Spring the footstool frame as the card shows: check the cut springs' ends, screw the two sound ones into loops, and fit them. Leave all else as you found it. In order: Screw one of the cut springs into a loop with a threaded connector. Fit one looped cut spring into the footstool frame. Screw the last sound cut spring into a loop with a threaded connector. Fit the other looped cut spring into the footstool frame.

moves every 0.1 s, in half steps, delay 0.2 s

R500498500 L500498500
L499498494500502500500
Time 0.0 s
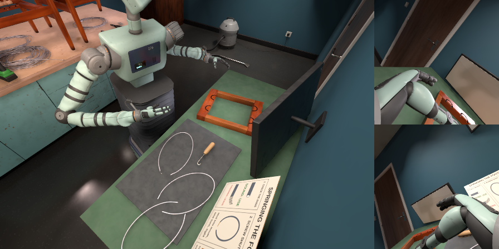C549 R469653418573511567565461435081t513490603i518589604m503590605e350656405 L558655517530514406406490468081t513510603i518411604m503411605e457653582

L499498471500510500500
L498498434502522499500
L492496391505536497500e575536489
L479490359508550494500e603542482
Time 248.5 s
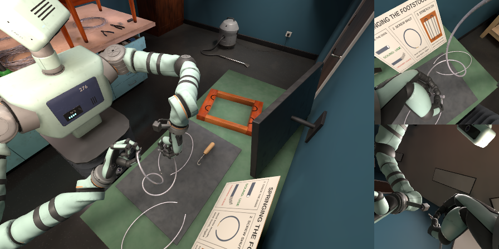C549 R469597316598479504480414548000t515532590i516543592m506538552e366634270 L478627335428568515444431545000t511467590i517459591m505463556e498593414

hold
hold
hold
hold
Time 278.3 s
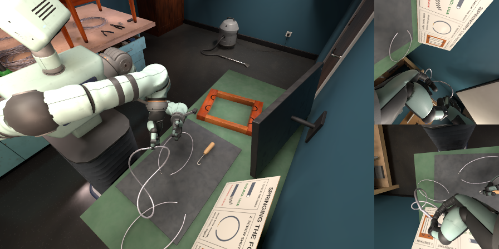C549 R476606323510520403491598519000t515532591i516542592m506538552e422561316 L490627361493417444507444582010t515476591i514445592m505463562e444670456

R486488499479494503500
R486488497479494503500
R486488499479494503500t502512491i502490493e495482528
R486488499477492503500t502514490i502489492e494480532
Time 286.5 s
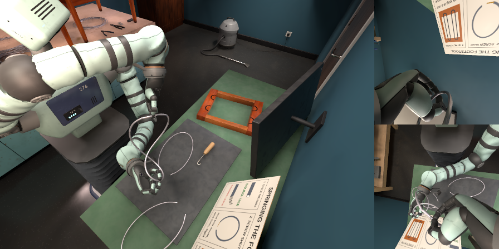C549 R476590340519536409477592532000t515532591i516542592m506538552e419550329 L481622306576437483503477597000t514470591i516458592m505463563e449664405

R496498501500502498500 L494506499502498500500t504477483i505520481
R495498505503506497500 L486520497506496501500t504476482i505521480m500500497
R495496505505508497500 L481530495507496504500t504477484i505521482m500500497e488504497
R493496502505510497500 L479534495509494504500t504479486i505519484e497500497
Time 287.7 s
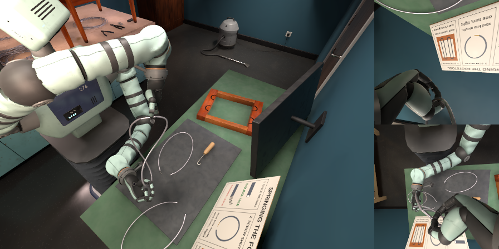C549 R475591339504541409492591541000t515532591i516542592m506538552e419551327 L474639306581443484490460591000t515466590i517460591m505463554e447664403

R498496489501512494500t503513490i502491494 L502516517511486497500
R498496491501510494500 L506512518509486496500
R498494491501510494500 L508512518509486496500
R498494489501510494500 L508510518509488496500
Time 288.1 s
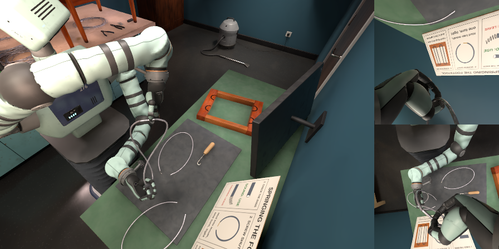C549 R475591336497542409500591542000t515532591i516542592m506538552e419552326 L475643309581442488480453586000t515466590i517460591m505462553e446665403

R498494489501510496500 L510508517510488494500
R498494489501508496500t503515490i502490494 L512508517510486494500
R498494491501508494500t504517488i503488493 L512508519510486494500
R498496491501510494500t504519485i504486490 L512506519510488494500
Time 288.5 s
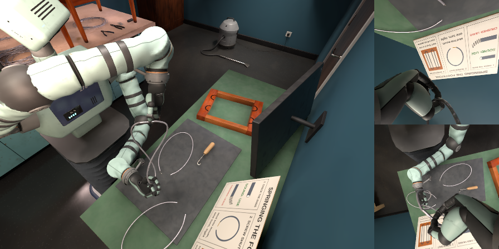C549 R475590334492544410506590543000t515532591i516542592m506538552e419552324 L477646313580440491470448580000t515466590i517460591m505462553e445666405

R498496493501508496500t504521483i504484488 L509502514507490496500
R497496497t504522481i504482486
Rt505524479i505480484 L500498502
hold
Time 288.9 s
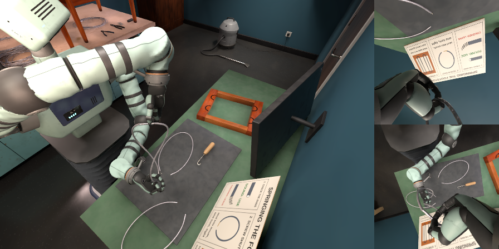C549 R475590332488545411512589543000t515532591i516542592m506538552e419552322 L480647316578438494461444574000t515466590i517460591m505462553e444667406

hold
Ri505480483
hold
R497496503
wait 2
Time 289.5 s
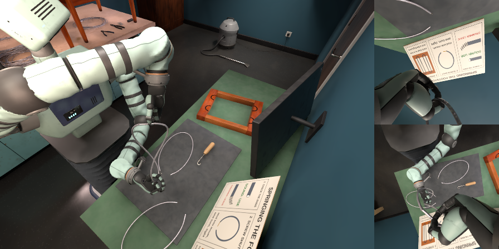C549 R475590332488545411512589543000t515533591i516542592m506538552e419552322 L480648316578438494461444574000t515466590i517460591m505462553e444667406

hold
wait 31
R497496495502504499500 L508498510503494495500
R496496491503510497500 L516502518508488492500
R497496489503510495500 L520502521510486492500
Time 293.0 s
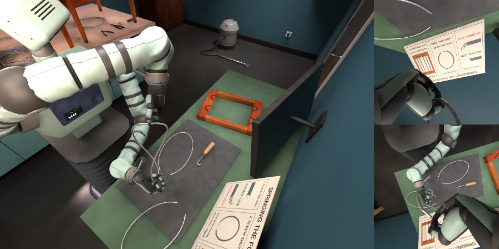C549 R475589332488545412512589544000t515533591i516542592m506538552e419552322 L480647317578437494461444573000t515466590i517460591m505462553e444667406

R497494489503510495500 L521500522511486490500
R497494489503510495500 L521500522511486490500
R496496491503510497500 L521500524511486490500
R496498493505510497500 L521498524511486490500
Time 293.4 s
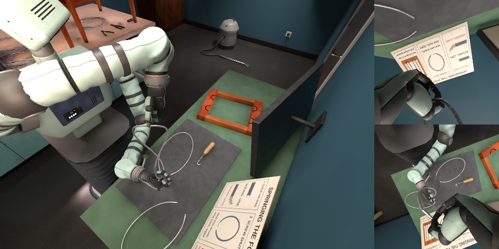C549 R474589330483548414519587545000t515533591i516542592m506538552e418552320 L485648321574432497449442564000t515466590i517460591m505462553e445667407

R496500491505510497500 L521496524511486490500
R494500490505508497500 L521498522511486490500
R494500492505508497500 L521498522511486490500
R496502493505508497500 L519496523511488490500
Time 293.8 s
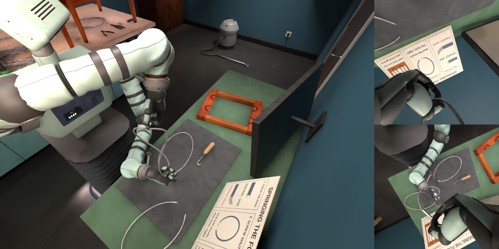C549 R474590327477552418525585546000t515533591i516542592m506538552e418553316 L491648327568427499438441551000t515466590i517460591m505462553e447667409

R496504493505508497500 L521494524511488488500
R493504494506508499500 L521494524509488488500
R493506494506506499500 L521494524509488488500
R495506495506506499500 L521494524511488488500e520494509
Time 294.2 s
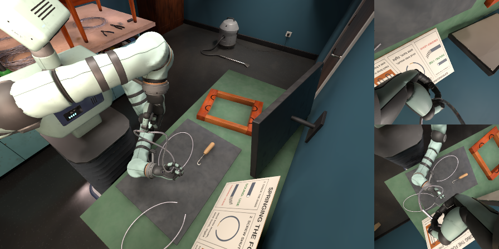C549 R473591326474555421529583548000t515533591i516542592m506538552e418554314 L495648332562422498429443541000t515466590i517460591m505462553e449667411

R495506495506506499500 L519494523511488490500
R495508495506506499500 L520492521511488490500
R493510496506506499500 L520490521511488488500
R492510498508504500500 L519490523511488488500
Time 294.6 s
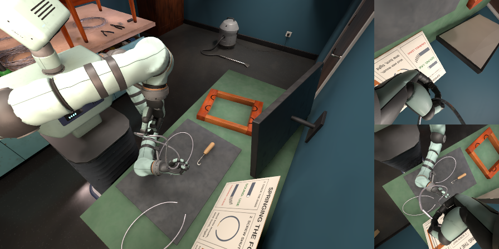C549 R473593325470559425532580550000t515533591i516542592m506538552e417556311 L500647337556417497422446530000t515466590i517460591m505462553e452666414

R495510497508504500500 L519490523511488488500
R495510497506504499500 L520488521509490488500
R494510499506504499500 L520488521512490486500
R492510498508502500500 L518486521512490486500
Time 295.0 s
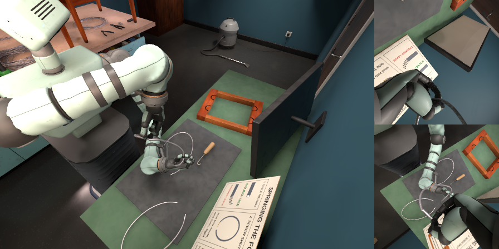C549 R472596324468563430534577554000t515533591i516542592m506538552e417558307 L504645341549413494415451518000t515466590i517460591m505462553e455666417

R492510498508502500500 L518484519509490488500
R494510499508502500500 L519484517511490488500
R495510497508502500500 L516482518512490486500
R495510497507500498500 L517480516510490486500
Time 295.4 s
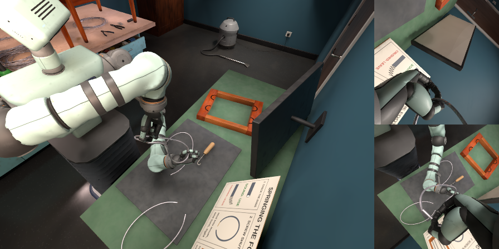C549 R471599324466567434535574557000t515533591i516542592m506538552e417561304 L509642346541409490409458507000t515466590i517460591m505462553e459664419

R494512499507500498500 L517480514510490486500
R494510499507500498500 L517478514512490486500
R493510496509500498500 L517478514511490488500
R493510496509500498500 L515476514509492488500
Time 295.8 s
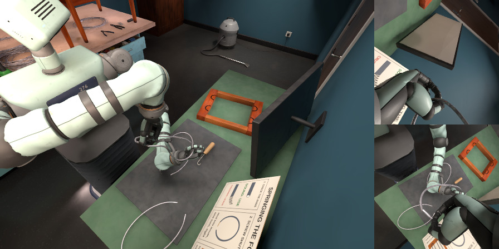C549 R471602323467571438536570561000t515533591i516542592m506538552e416564300 L513638349532406485405468497000t515466590i517460591m505462553e463662422

R495512497507500498500 L514474512510492486500
R494512499507500498500 L514472510510490484500
R494510499509498498500 L514472510510490486500
R495510497509498498500 L512472509510492486500
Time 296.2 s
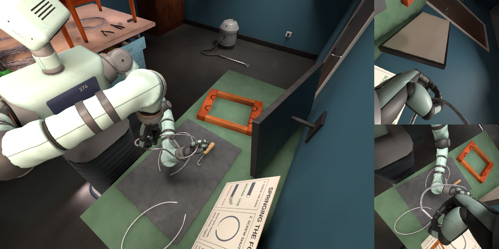C549 R470606323468575442538566565000t515533591i516542592m506538552e415568296 L516634351524405479403479488000t515466590i517460591m505462553e468660424

R495512497507498496500 L512470509510492486500
R497512497508498494500 L511468507510492486500
R497510497507498496500e497528485 L509470506510492486500
R496504499505498497500 L505480505506494491500
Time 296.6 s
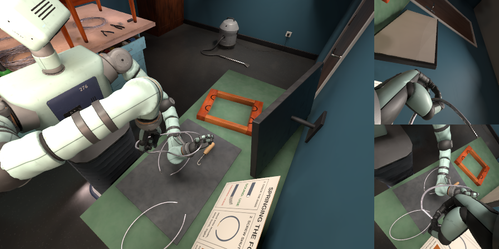C549 R470609322472580447539560570000t515533591i516542592m506538552e414572292 L520628353515405473403490480000t515466590i517460591m505462553e472656426

hold
hold
hold
hold
L498498500
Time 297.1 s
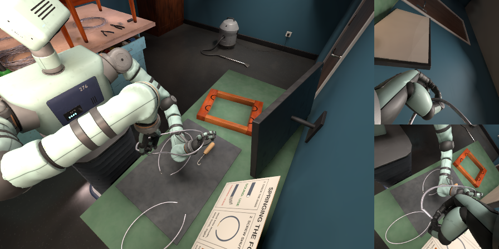C549 R470610322474582449539558572000t515533591i516542592m506538552e413575290 L521625354511405470403496476000t515466590i517460591m505462553e475654427

hold
Rt505524477i505480484
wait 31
R497502497503500497500 L496484501504496493500
R499508496507498496500 L493470502510494486500
R499510496508498494500 L491466502510492484500
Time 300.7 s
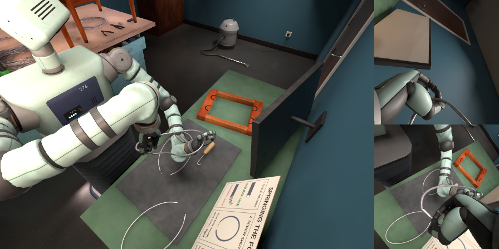C549 R470611322474582449539557572000t515533591i516542592m506538552e413575290 L521625354511405469403497476000t515466590i517460591m505462553e475654427

R497512497508498494500t504522479i505482486 L491464502510490484500
R497512497508498494500t503519483i503485490 L491460502511490482500e525476508
R499514498508498494500 L491460502511492482500
R499514498508498494500t502516487i502489494m500500499 L493458502509492482500
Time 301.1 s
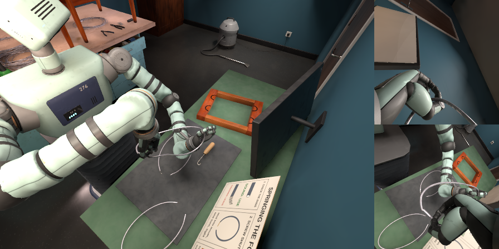C549 R470614321478586454541551576000t515533591i516542592m506538552e412579286 L519618354502407462405511470000t514466590i517460591m505462553e478651429

R499514496508498494500t502514489i502492496 L494456501509492482500
R497516495508498492500m499500500 L490456498508492483500
R497516497510498492500 L490456498508492483500
R499518498510500494500 L489456493509494482500
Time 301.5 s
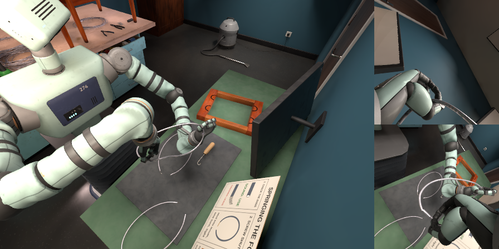C549 R471618320484590459542544579000t515533591i516543592m506538551e410585283 L518609353492411455410526465000t514466590i517460591m505462553e483646431

R501518496508500492500 L488454491507494481500
R501516496508500492500 L488456489507494481500
R499514496508500492500 L487458487507494481500
R499516498509500490500 L484458482507494481500
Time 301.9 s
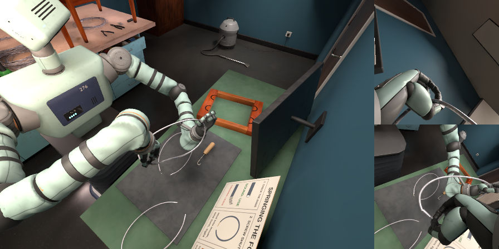C549 R471623320490594466544535583000t515532591i516543592m505538552e407592279 L515599351481416449417542462000t514466590i517460591m505462553e488638432

R500516498509500490500 L482458479509494480500
R503514497509500490500 L481460477509496480500
R502514499509500490500 L479462474507496481500
R502514499509500490500 L478464472507496481500
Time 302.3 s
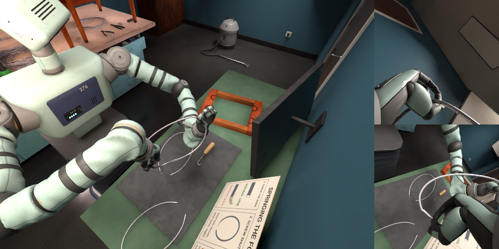C549 R472626319496596472547527584000t515532591i516543592m505538552e405597277 L512591347473422444425554462000t514466590i517460591m505462553e491633430

R503512497509500488500 L474464471509496482500
R503512497509500488500 L472466471509496482500e513464481
R505512497507502487500 L470470470507496479500
R504512499507502487500 L469472468507496479500
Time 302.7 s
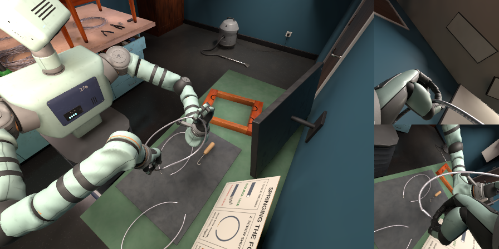C549 R474630319504598478548517586000t515532591i516543592m505538552e402604275 L507584340464430438435566463000t514466590i517460591m505462553e494627427

R504510499508500485500 L465472467509498482500
R505508497508502485500 L462474468509498482500
R505508497507502487500 L462478470507498479500
R502510499505502487500 L462480470507498479500
